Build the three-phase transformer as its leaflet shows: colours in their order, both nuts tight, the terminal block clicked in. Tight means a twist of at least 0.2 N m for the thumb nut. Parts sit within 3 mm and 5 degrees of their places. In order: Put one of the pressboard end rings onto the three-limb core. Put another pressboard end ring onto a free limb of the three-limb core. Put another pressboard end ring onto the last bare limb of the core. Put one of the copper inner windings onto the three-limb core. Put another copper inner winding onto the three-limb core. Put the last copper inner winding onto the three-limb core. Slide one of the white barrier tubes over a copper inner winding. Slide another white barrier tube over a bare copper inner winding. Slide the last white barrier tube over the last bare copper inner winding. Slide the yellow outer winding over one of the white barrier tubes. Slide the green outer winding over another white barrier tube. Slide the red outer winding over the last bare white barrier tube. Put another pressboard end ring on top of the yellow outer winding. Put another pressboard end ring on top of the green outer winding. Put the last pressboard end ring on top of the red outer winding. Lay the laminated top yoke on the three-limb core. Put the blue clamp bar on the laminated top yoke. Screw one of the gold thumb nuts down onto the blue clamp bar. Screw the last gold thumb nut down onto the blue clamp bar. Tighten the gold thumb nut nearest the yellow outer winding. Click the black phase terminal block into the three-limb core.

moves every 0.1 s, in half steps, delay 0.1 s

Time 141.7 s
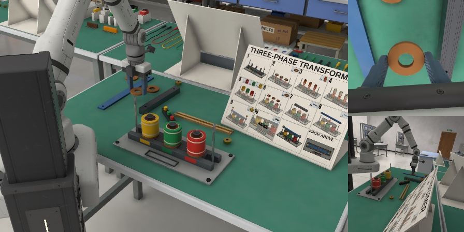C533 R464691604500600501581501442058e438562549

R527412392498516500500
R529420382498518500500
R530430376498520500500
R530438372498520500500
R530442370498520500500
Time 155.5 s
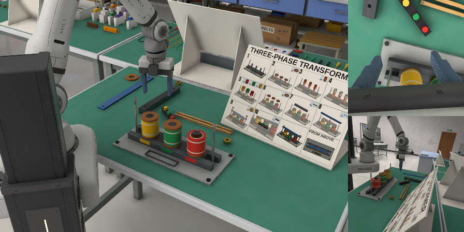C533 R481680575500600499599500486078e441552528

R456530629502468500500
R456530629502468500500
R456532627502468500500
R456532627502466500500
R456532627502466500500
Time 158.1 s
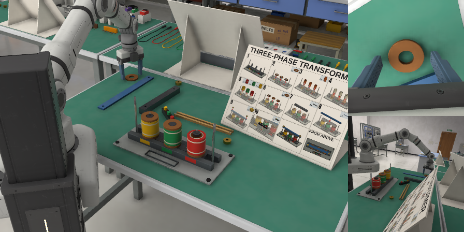C533 R451709661500600500581500559078e432603583

hold
hold
R500498500500500500471
hold
hold
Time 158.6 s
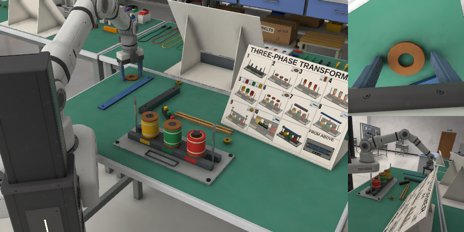C533 R451709661500600500581500559074e432603583

hold
hold
hold
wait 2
R502484496
R505464488500502500500
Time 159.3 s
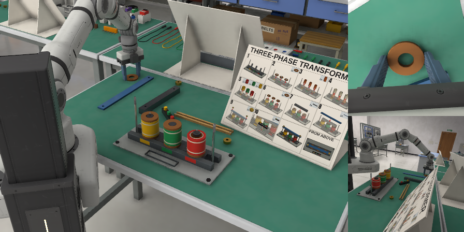C533 R451709661500600500581500559058e432603583

R517440461500506500500
R532430430500510502500
R546436401500516502500
R554452382500518500500
R556468374498520500500
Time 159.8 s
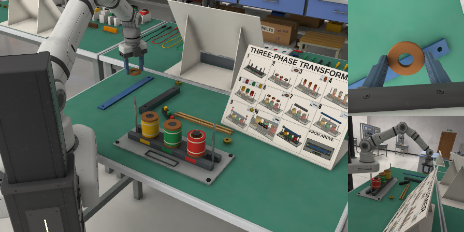C533 R459694643500600501587500550058e436582570

R558474372498520500500
R559476370498520500500
R559476370498520500500
R559476370498520500500
R560478372498520500500
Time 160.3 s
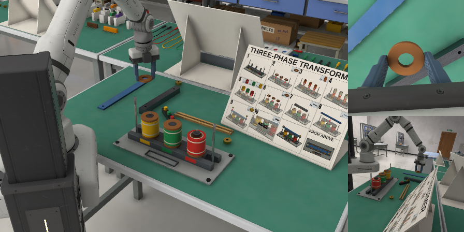C533 R472689613500600501593500536058e442565551

R558478372498520500500
R559476370498520500500
R559476370498520498500
R561476370498520498500
R558478372498520500500
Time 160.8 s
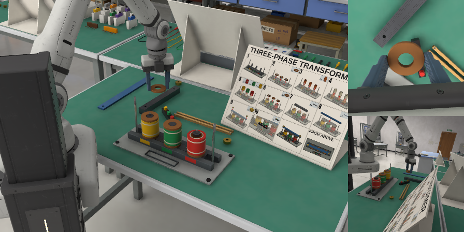C533 R487683581500600501598500519058e446555531

R560478372500520500500
R560476372500520500500
R561476370498520500500
R559478370498520500500
R561478370498520500500
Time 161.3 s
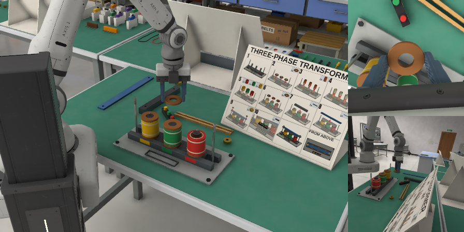C533 R503677546500600501600500499058e448551514

R561480370498520500500
R560488374498518498500
R553508390498516498500
R541528413498514500500
R526538448
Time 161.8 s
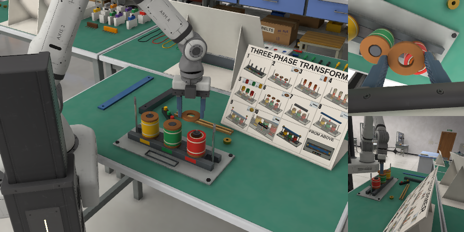C533 R515676519500600501599500485058e453551502

R514536477498504500500
R504520494
hold
R500500500
hold
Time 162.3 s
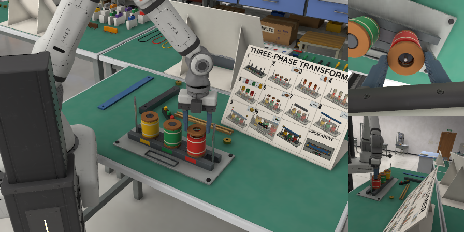C533 R518681514500600500598500482058e458553502

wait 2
R500502500
R500504500
R500508500
R500512500
R500510500
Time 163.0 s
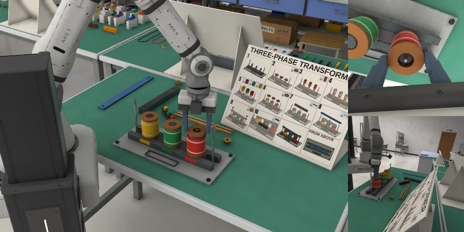C533 R518683514500600500598500482058e459554502

hold
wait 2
R500504500
R500506500500500500514
R498506500500500500508
hold
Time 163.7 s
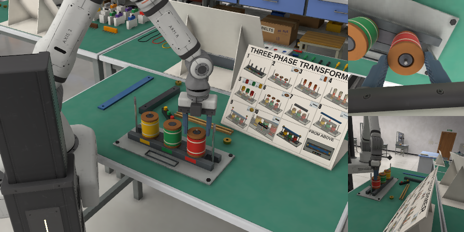C533 R518684514500600500598500482065e460554502

hold
hold
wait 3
R500482504
R495464510500502500480
R483446531500504500500
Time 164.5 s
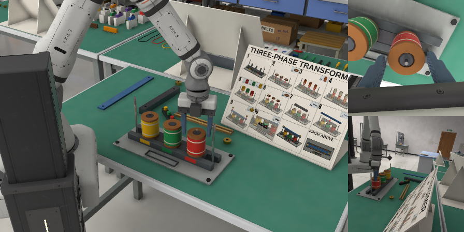C533 R518681515500600500598500482066e457553502

R467444556500508500500
R451462586500514500500
R435490609500520500500
R430516621500520500500
R430530621500520500500
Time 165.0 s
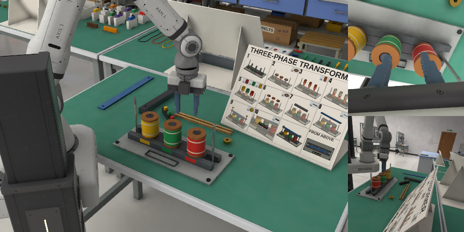C533 R506674533501600500596499471046e446549510

R430540619502520502500
R430544619502520502500
R430546619502520502500
R430546619502520500500
R430548619502520500500
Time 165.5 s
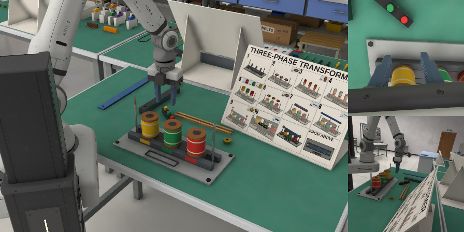C533 R489684563500600499589500455046e446553527

R432550617502520500500
R440552604502518500500
R451552586502516500500
R469546556
R484536529502504502500
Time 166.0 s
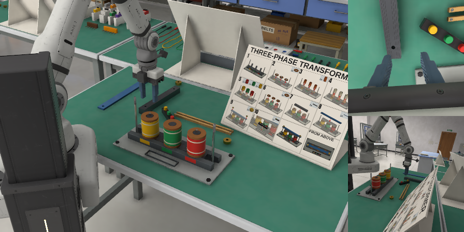C533 R473697589500600499581499442046e445562545

R495520510
hold
hold
hold
R507496509
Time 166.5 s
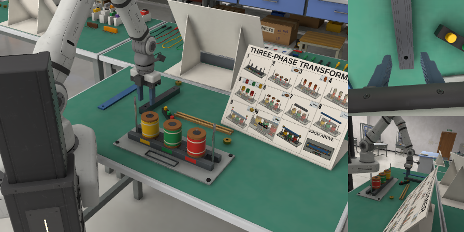C533 R473700591500600500581500441046e445564547

R516492521
R529486540
R540488555500502500500
R545502562
R544520558
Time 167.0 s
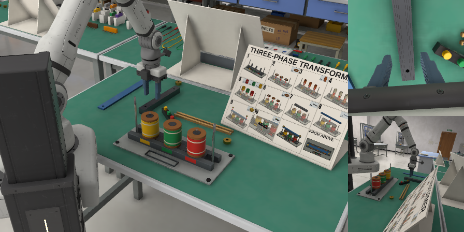C533 R481699602499600500580501440046e448568551

R533540543
R520552528
R507548513
R502532504
R500514500
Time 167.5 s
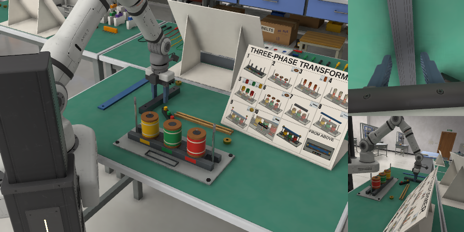C533 R485708608499600500580501440046e453578558

hold
hold
R500500500500500500471
hold
hold
hold
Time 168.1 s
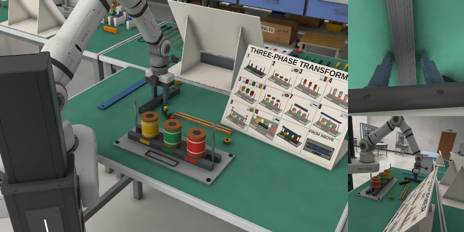C533 R485709608499600500580501440032e454578558

hold
hold
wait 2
R500482498
R500460494500504500500
R504420480500512500500
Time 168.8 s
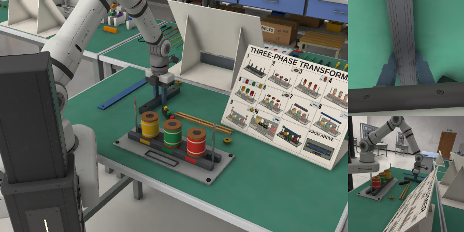C533 R485708607499600500580500440028e453577557

R507382460502520498500
R513372437502532498500
R515380415500544500500
R518396397500554500500
R519404387500558500500
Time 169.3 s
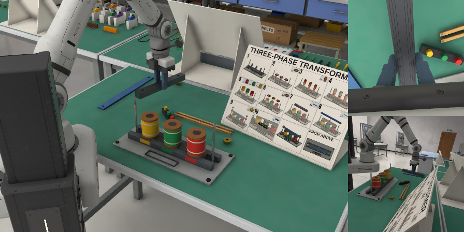C533 R487683593499600500561500421028e446558537

R520416377500562500500
R520424373500564500500
R522432371500566500500
R523438367498568500500
R523450363498570500500
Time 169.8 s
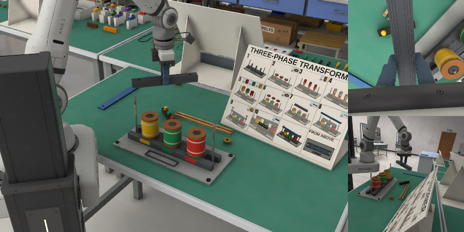C533 R493665562500600501510501401028e437547514

R523466363500572500500
R522496371500568500500
R519526383500560500500
R515556415498542500500
R508570446498526500500
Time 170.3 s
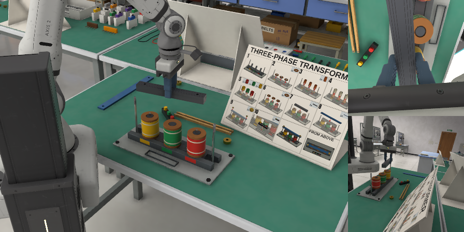C533 R498665531500600501454501411028e436545503

R504564476498512500500
R503544492500506500500
R500518498
hold
hold
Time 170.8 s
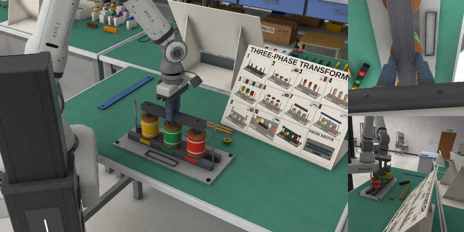C533 R499678526500600500447500415028e444547505

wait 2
R500494500500502500500
R498496500500504500500
R498500500
R498502498
R500504498
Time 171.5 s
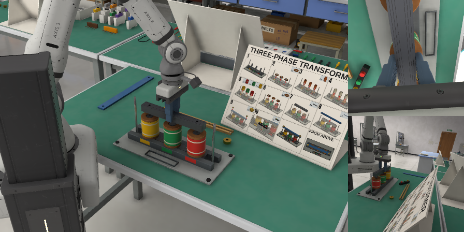C533 R499679526500600500445500416028e445548506

R500504500
hold
hold
hold
hold
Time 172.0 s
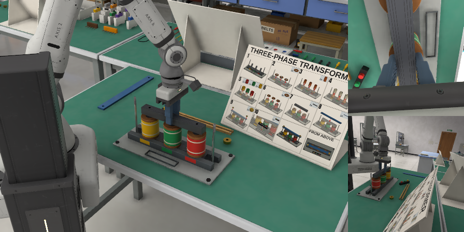C533 R499680526500600500445500416028e446548506

R500494500
R500498498
R500502498
R500504500
R500510500500500500514
R500506500500500500507
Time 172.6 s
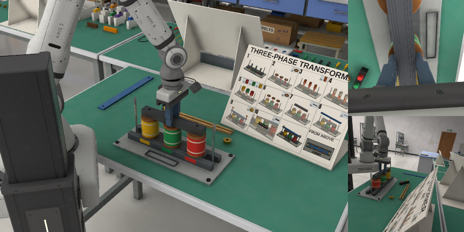C533 R499682526500600501445500416028e447549507

hold
hold
hold
hold
hold
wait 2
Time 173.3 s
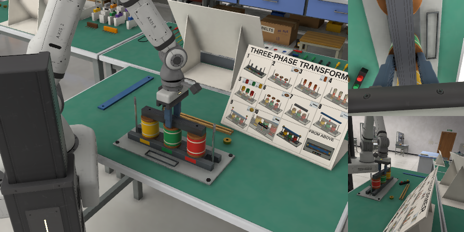C533 R499683526500600500445500416035e448549507

R498482500
R496460504500498500500
R487430513500490498500
R472412528500482500515
R450414552500468500500
R428434574500454500500
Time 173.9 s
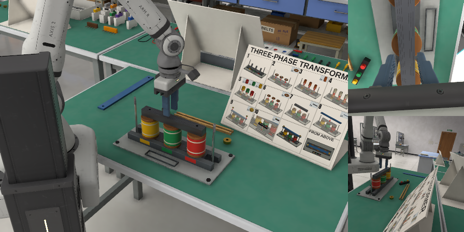C533 R495668530500600501453501412037e432544503

R412466591500442500500
R404490599500438502500
R402512598500436502500
R402526598500436502500
R404536599500438502500
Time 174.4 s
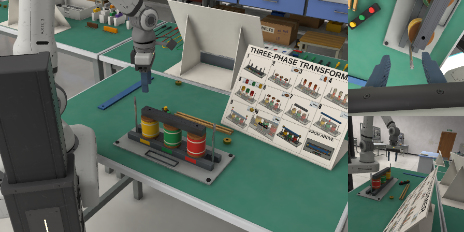C533 R470664555501600500507500400050e423542506

R404540599502438502500
R404544597502438502500
R406548595502440502500
R408556593502442502500
R410564591502442502500
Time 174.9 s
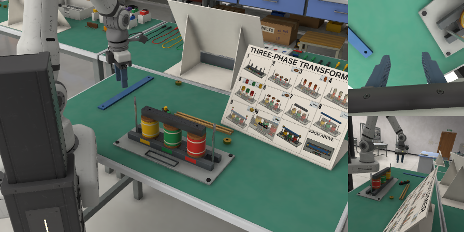C533 R449673576500600500552500415050e423546523

R417578584500446502500
R426588576500452500500
R443596560502464500500
R461592539502474502500
R480572519502486502500
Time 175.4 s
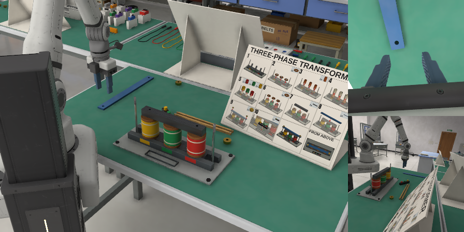C533 R430696595500600500582500443050e421558548

R493548507
R498524502
hold
hold
hold
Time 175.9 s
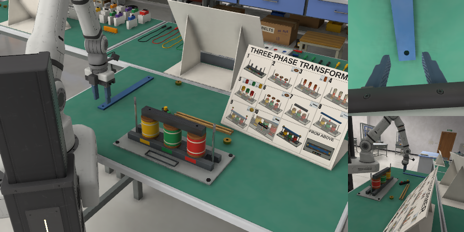C533 R429702596500600500584500445050e422562553

R507500511
R516500523
R531498545
R541498561
R548498572
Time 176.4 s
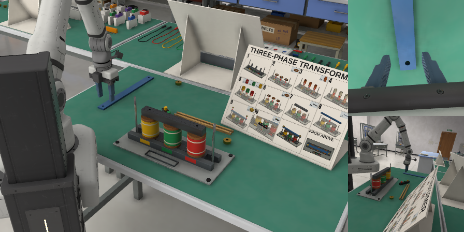C533 R436702606500600500584500445050e425565556

R550498576
R552500576
R550508574
R545522566
R536534553
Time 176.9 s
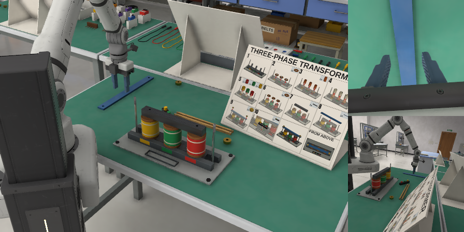C533 R447704623499600500584500445050e431574565

R522536532
R509528515
R502514504
hold
hold
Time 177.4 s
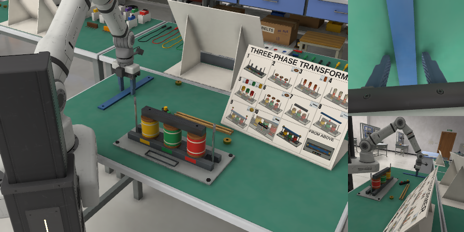C533 R450710628500600500584500445050e433580570

R500500498500500500471
hold
hold
hold
hold
hold
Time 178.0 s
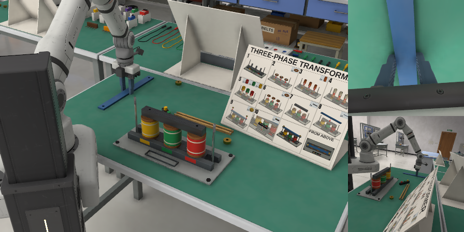C533 R450710628500600500584500445032e433580570

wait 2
R502484494500502500500
R509466483500506500500
R524442454500520500500
R536430423500534500500
R548428400500544500500
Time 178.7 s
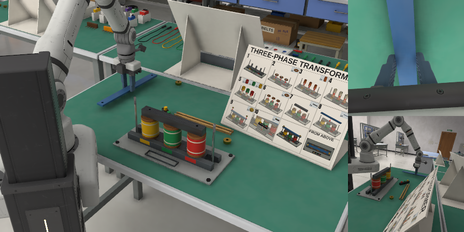C533 R454700619500600500576500435032e434571561

R553434386500548500500
R558438382498552500500
R558438380498552500500
R558438380498552500500
R558438380500552500500
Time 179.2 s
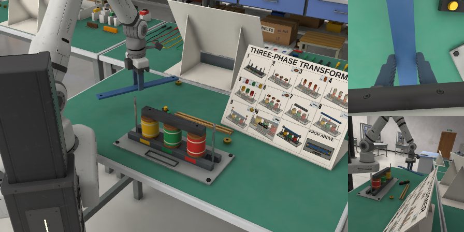C533 R468685590500600501541501409032e437555538

R558438382500552500500
R556438380498552500500
R556438380498552500500
R558438380498552500500
R560438380498552500500
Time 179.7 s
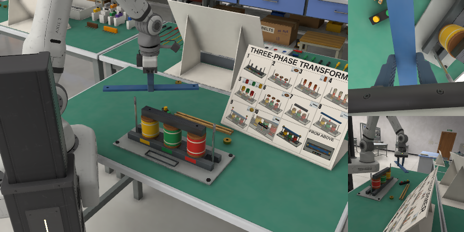C533 R482669561499600501496501400032e434546515

R560444378498552500500
R558456378498552498500
R558472382498552498500
R548502402498542500500
R536528427498532500500
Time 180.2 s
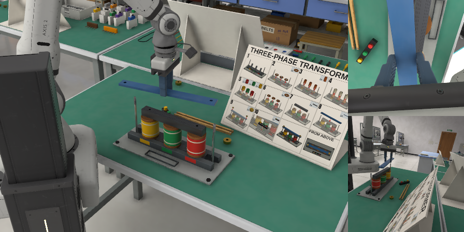C533 R496661532500600501455501411032e431543502

R521542460498518500500
R509536483
R502522496
hold
R502498500500502500500
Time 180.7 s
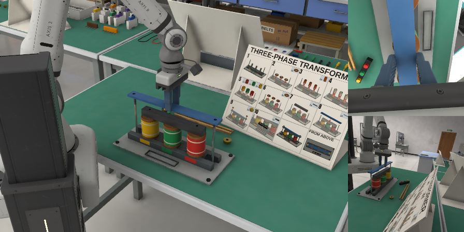C533 R499668526500600500448500415032e437545503

hold
hold
R500500500
R498500500500502500500
R498502500500504500500
R500504500
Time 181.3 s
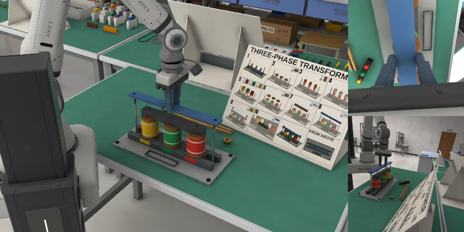C533 R499668526500600500446500416032e437545503

R500506500
R500508500
R500508500
R500506500
hold
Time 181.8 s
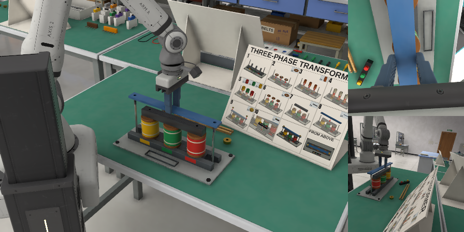C533 R499671526500600500445500416032e438545503

hold
R498500500
R500510500
R500522500
R500528500
